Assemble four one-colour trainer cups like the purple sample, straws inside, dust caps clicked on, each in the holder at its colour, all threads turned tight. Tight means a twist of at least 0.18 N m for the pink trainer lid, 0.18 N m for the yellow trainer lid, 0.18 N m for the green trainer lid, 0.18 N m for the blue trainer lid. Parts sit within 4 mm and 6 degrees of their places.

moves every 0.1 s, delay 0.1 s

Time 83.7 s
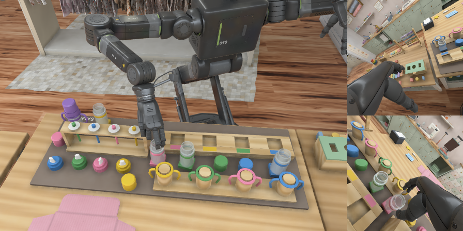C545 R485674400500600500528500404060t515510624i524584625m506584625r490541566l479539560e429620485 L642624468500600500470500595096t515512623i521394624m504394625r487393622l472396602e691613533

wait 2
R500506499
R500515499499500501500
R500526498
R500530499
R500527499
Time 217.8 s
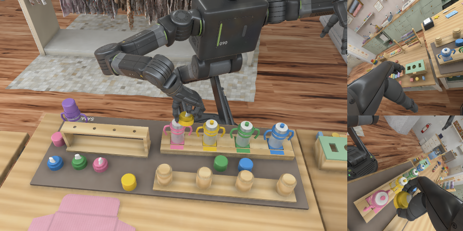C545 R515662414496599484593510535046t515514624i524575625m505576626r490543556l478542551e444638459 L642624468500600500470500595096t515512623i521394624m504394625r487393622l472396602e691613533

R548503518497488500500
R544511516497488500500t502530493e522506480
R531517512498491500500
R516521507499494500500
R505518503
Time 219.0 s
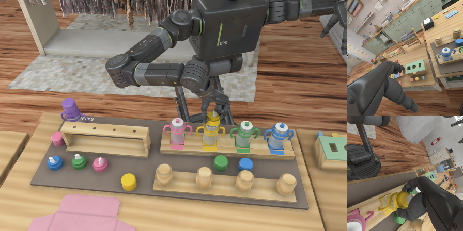C545 R534672421499598480585511551046t515514624i524575625m505576626r490543556l478542551e452643452 L642625468500600500470500595096t515512623i521394624m504394625r487393622l472396602e691613533

R498500501
hold
hold
Rt501529493
hold
hold
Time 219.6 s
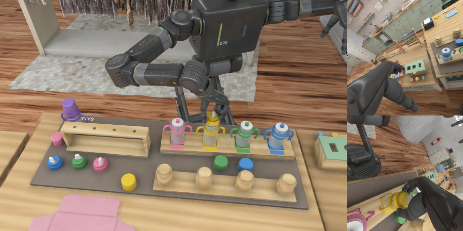C545 R534672421499598480585511551046t515514624i524575625m505576626r490543556l478542551e452643452 L642624468500600500470500595096t515512623i521394624m504394625r487393622l472396602e691613533

R500500501
R501502501
R501503502499500500500
R501504502498500500500
R500503500498500500500
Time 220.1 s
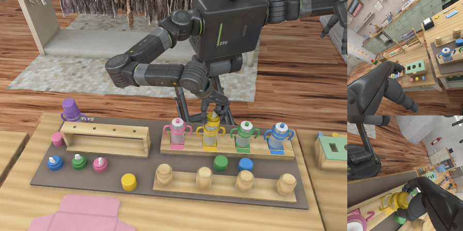C545 R534673421499598479585512551046t514514624i524575625m505576626r490543556l478542551e452643452 L642625468500600500470500595096t515512623i521394624m504394625r487393622l472396602e691613533

R499502497
R499501496
R500501498501500500500
R500502499504500500500
R500502499508500500500
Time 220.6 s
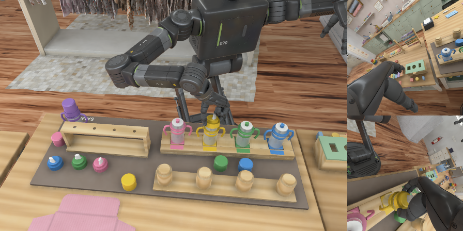C545 R534674420499598479585512551046t514514624i524575625m505576626r490543556l478542551e452644452 L642624468500600500470500595096t515512623i521394624m504394625r487393622l472396602e691613533

R499501498511500499500
R500501498513500499500
R500501498511500499500
R500501499508500500500
R500501500504500500500
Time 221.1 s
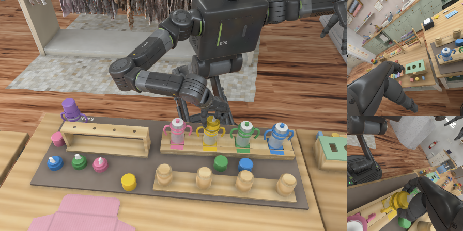C545 R534676419500600496585502552046t514514624i524575625m505576626r490543556l478542551e456645449 L642625468500600500470500595096t515512623i521394624m504394625r487393622l472396602e691613533

hold
R499500501
hold
R500500501
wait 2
R500500501500520500500
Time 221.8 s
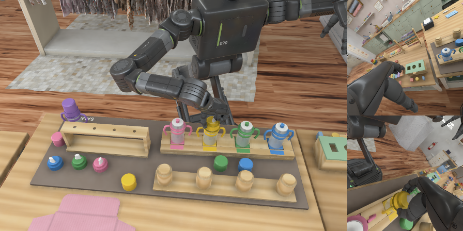C545 R534676419500600500585500552046t514514624i524575625m505576626r490543556l478542551e456646449 L642625468500600500470500595096t515512623i521394624m504394625r487393622l472396602e691613533

R500500500500541500500
R498500500500551500500e468488527
R498500500500552500500
R499500500500552500500
R499500500499551500500t503528494i498486497m501486496
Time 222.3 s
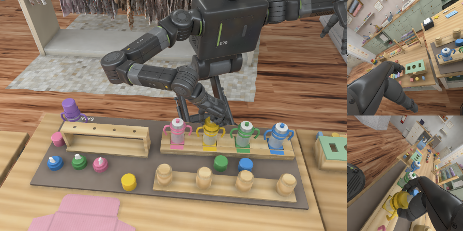C545 R534676419499600500599501483046t514514624i524575625m506576626r490543556l478542551e444641460 L642624468500600500470500595096t515512623i521394624m504394625r487393622l472396602e691613533

R499500500499550500500
R499500500500550500500
R499500501500551500500
R499500501500552500500
R500500501500553501500
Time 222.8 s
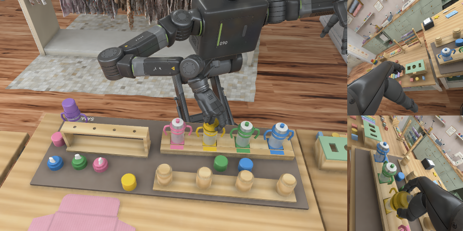C545 R534676419500600500558500418046t514514624i524575625m507576626r490543556l478542551e444641459 L642624468500600500470500595096t515512623i521394624m504394625r487393622l472396602e691613533

R500500501500552501500e542510465
R500500501500548501500e542503467
R500500501500542501500e537491472
R500500501500537501500t503521496i499489498m499489497e531474476
R500499502500526501500t501507499i500496499m500496499e520471484
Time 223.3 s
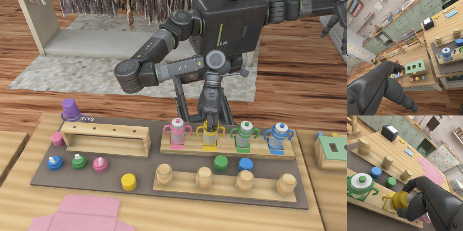C545 R534676419501600500470500405046t514514624i524575625m507576626r490543556l478542551e465640442 L642625468500600500470500595096t515512623i521394624m504394625r487393622l472396602e691613533

Rt500499500i500501500m500501500e508475493
R499499501501486500500t500499500i500501500e486477507
R499499501501463500500t500499500i499502500m500501500
R498499501500450500500t500498500i500502500m500502500
R498498501500447500500t500495500i500506500m500506500r500499501l500499501
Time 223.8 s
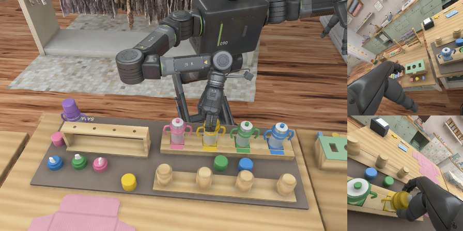C545 R534677419500600501485501401051t514512624i524578625m507578626r490543556l478542551e456632447 L642625468500600500470500595096t515512623i521394624m504394625r487393622l472396602e691614533

R499499501500446500500t500497500i500506500r501497503
R500498501500447499500t501500500i500504500m500503500r500498506l501498505
R500498500499450498500i500501500l501499504
R499498499499452498500r500500503
R499498499499454499500t500501500r500500502l501499503
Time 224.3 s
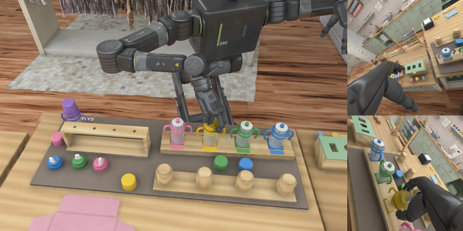C545 R534677420499600501569501427059t515510624i524583625m507583626r490540562l478540555e442632461 L642624468500600500470500595096t515512623i521394624m504394625r487393622l472396602e691613533

R500498499500454499500r500500502
R500499499500454499500r500500502l500499502e507500492
R500499499500452499500r500500502l500500502
R500498500500450499500r500500502
R501499501500449500500
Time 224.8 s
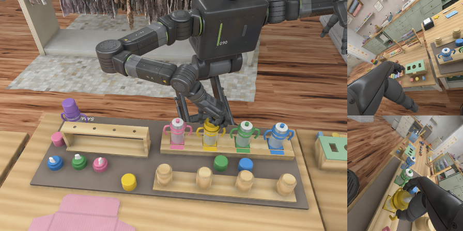C545 R533676419499600500600501501058t515510624i524583625m507583626r490540565l479539559e446633456 L642624468500600500470500595096t515512623i521394624m504394625r487393622l472396602e691613533

R501499501500454500500t500505500i500496500m500495500
R500499500500470499500t500511500i500490500m500490500
R500499501500494500500t500507500i500497500m500497499
R499499501500522501500t501518497i499493499m500493497r500501498l500501498e485494512
R499500501500542501500t502532492i499487498m499486496r500500497l501500497
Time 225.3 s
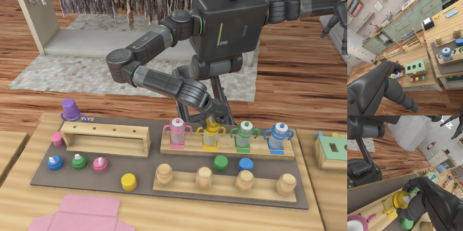C545 R534676419500600500587500550049t515514625i524578626m507579626r490540566l479539559e453635450 L642625468500600500470500595096t515512623i521394624m504394625r487393622l472396602e691613533

R499499501499551500500t503536489i498483497m499482495r500500497l501500497
R499499501499551499500t503537488i498480496m499479494r500500497l501501497
R500499501499549499500i498479496m500478494r500500497l501501498
R500499501500547500500r500500497l500500498
R501499501500546500500i498480496m500479494r500500497l500500498
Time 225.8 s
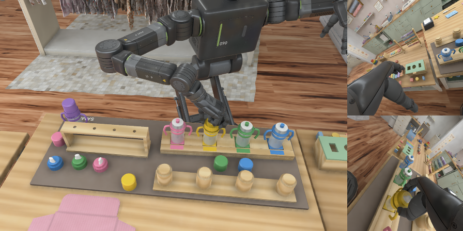C545 R533677419500600500596500471045t515518624i524578625m506579625r490540561l479540555e442632461 L642624468500600500470500595096t515512623i521394624m504394625r487393622l472396602e691613533

R501499501500545500500t504534490i498483497m499481495l500500498
R500499500500547500500t504531491i498484497m499483495r500501497l500501498e511497487
R500499500500551500500t504529493i498485498m499484496
R500500500499553500500t503527493i498486497l500501499
R501500500500553500500m499485497r500501499l500501499
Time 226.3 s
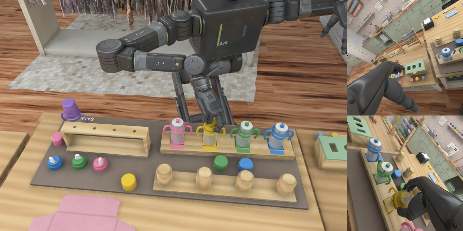C545 R534677419500600501544501410046t515517624i524578625m506579625r490541557l479540552e445631457 L642624468500600500470500595096t515512623i521394624m504394625r487393622l472396602e691613533

R501500500500552501500t502526494i499486498e545500463
R500500500501553501500t502524495i499488498m500487497e549493465
R500499501500540501500t501511499i499495500m500494499e537487476
R500499501500523501500t500501500i499500500m500501500r500499500
R499499501500495501500t500499500i500501500e497487502
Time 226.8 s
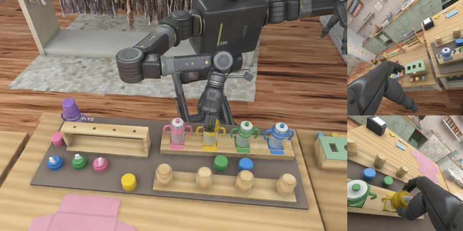C545 R534677419501600500460500408047t515516624i524578625m506578626r490542556l478541551e465630442 L642625468500600500470500595096t515512623i521394624m504394625r487393622l472396602e691613533

R498500501501469501500i500502500m500502500
R498499501501452500500t500499500i500502500m500502500
R498499501500447500500t500497500i500504500m500504500
R499499501500447500500t500494500i500505500m500504500r500499502l500499501
R499499501500447500500t500496500i500502500m500502500r500499506l500498505
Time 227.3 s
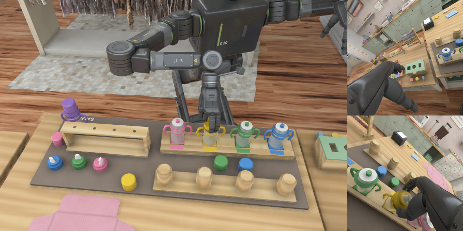C545 R534677419500600501508501400053t515513625i524581626m506582626r490541556l478541551e453628450 L642624468500600500470500595096t515512623i521394624m504394625r487393622l472396602e691613533

R500499500500449499500t500499500m500499500r500499505l500499504
R500499500500452498500i500499500l500499503
R500499500500454499500i500499500r500500502l501499503
R499498499499455499500r500500502
R500498499500455499500r500500502l501499502
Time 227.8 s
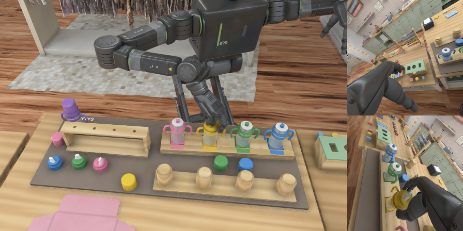C545 R534677419499600501581501442058t515510625i524583626m506583626r491540562l478539556e441629461 L642624468500600500470500595096t515512623i521394624m504394625r487393622l472396602e691613533

R500499500500454499500r500500502l500500502e510500488
R501499500500452499500
R500499500500449499500r499501501
R500500501500450500500t500502500i500498500m500497500r499501501
R501499500500464500500t500508500i500492500m500495500
